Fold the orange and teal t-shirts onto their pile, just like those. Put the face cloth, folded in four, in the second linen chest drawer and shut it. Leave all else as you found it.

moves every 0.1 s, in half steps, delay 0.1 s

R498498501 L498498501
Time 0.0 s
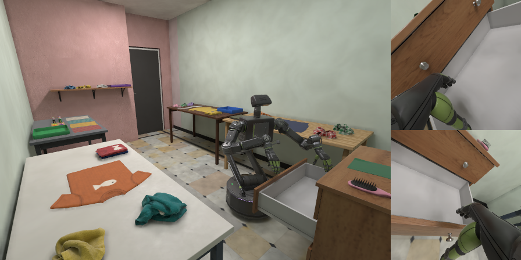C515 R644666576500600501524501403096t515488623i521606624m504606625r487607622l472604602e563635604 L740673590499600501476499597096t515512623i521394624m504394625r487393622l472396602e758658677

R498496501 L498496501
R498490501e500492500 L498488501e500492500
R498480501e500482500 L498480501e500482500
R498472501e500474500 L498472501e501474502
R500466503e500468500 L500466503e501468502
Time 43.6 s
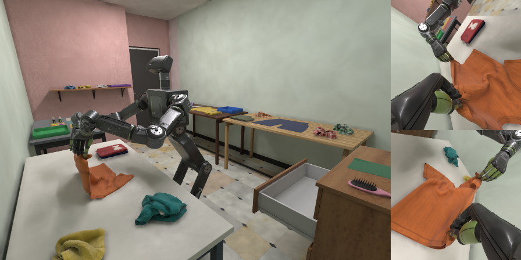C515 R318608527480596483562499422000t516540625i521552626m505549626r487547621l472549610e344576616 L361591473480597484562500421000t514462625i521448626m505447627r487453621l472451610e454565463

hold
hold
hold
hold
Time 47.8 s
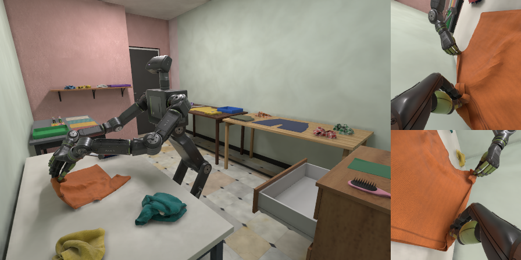C515 R294628506455582465550490414000t516540625i521552626m505549626r487547621l472549610e350582599 L339612453455582465572510431000t514462625i521448626m505447627r487453621l472451610e449576470

R502496503
hold
hold
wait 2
R504498505 L508498507502500496500
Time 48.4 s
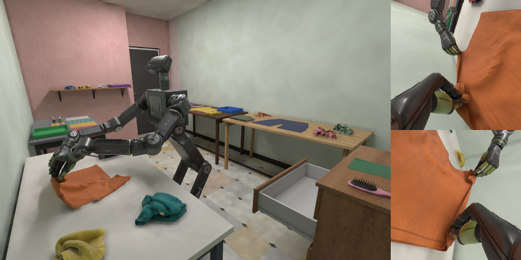C515 R295628506455582465550490414000t516540625i521552626m505549626r487547621l472549610e350582599 L339612453455582464572510431000t514462625i521448626m505447627r487453621l472451610e449576470

R505498506500502497500 L513498511504500495500
R506498508502502496500 L517498513504500495500
R506496508504502495500 L518500514505500494500
R508498507 L519502516504502492500
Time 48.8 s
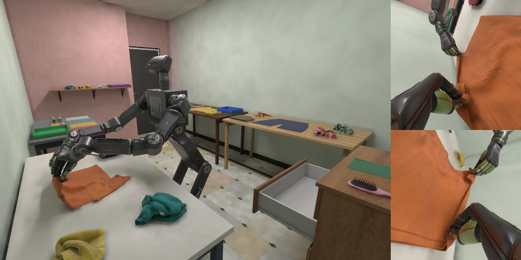C515 R295628507456583466549490413000t516540625i521552626m505549626r487547621l472549610e350583600 L341612455457584466572509431000t514462625i521448626m505447627r487453621l472451610e450576470

R509498509502500496500 L519504516506502491500
R508500511504500495500 L520506517506500491500
R507500510504502495500 L521508519506500491500
R509500509504502495500 L521512519506502491500
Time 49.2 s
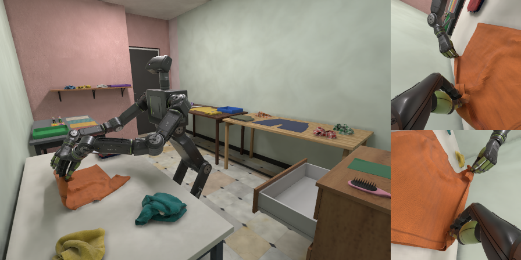C515 R297629508459585468548490413000t516540625i521552626m505549626r487547621l472549610e350583601 L345613458462588470572508431000t514462625i521448626m505447627r487453621l472451610e452576469

R510502510504502492500 L523512518507502490500
R510502510504502492500 L524514519507502490500
R510502510502502493500 L521514519507502490500
R511504512504502495500 L521516519507502490500
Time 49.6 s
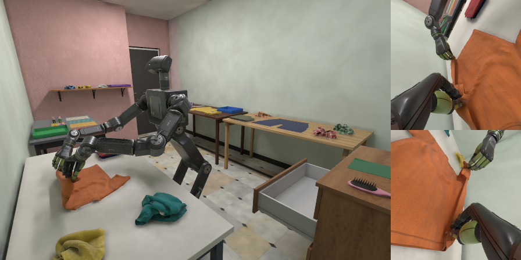C515 R298630510463588471547490412000t516540625i521552626m505549626r487547621l472549610e350582602 L350616462468592475571506430000t514462625i521448626m505447627r487453621l472451610e454577469

R511504512504502495500 L521516519507502490500
R510506510504502495500 L521520519507502490500
R508506511504502495500 L520524517507502490500
R508506511504502495500 L519528516507502490500
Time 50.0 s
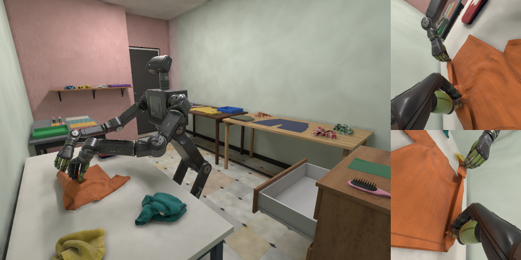C515 R300631512466590474545491411000t516540625i521552626m505549626r487547621l472549610e350583603 L354621467475595481571504429000t514462625i521448626m505447627r487453621l472451610e455578469

R509508509502502496500 L517528517507502490500
R509508509502502496500 L517528517506502491500
R509506509502502496500 L518528514506502491500
R509506509504500495500 L517528513506502491500
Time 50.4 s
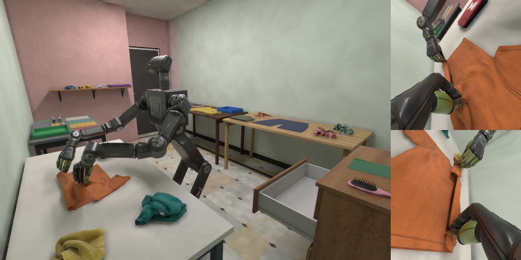C515 R302633514469592476544491410000t516540625i521552626m505549626r487547621l472549610e350584604 L358627470482597486570503428000t514462625i521448626m505447627r487453621l472451610e455580471

R509508509504500495500 L514526512505502494500
R506506505502502496500 L514524512505502494500
R506506505 L511522509504502495500
L508512507502500496500e494496499
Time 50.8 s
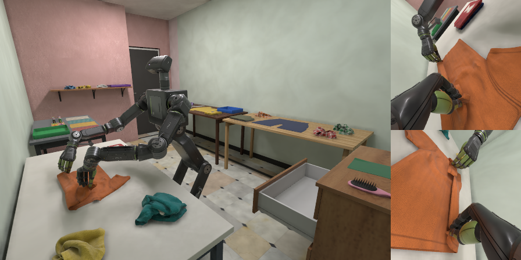C515 R303636516473594478543492410000t516540625i521552626m505549626r487547621l472549610e351584604 L361634473488599491569502427000t514462625i521448626m505447627r487453621l472451610e455582472

hold
hold
hold
R501502502 L502502499
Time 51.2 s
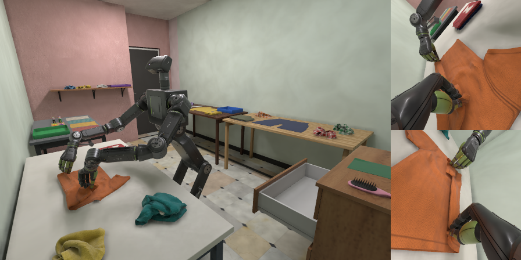C515 R304636516473594478542492410000t516540625i521552626m505549626r487547621l472549610e351585605 L362636474489599492569501427000t514462625i521448626m505447627r487453621l472451610e455582472

R500508500 L502508499
R499510498 L503510500
R499510498 L504508499
R497510500 L503508498
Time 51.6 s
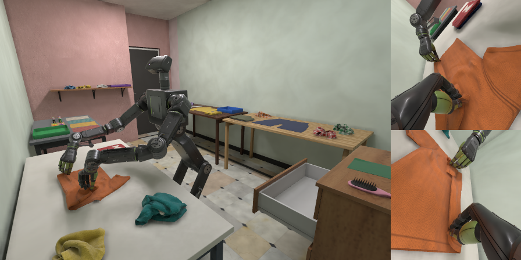C515 R303638515473594478542492410000t516540625i521552626m505549626r487547621l472549610e351585603 L362638473489599492569501427000t514462625i521448626m505447627r487453621l472451610e455582472

R498508501 L502508499
R500502500500500500500 L503504500
hold
R501498502
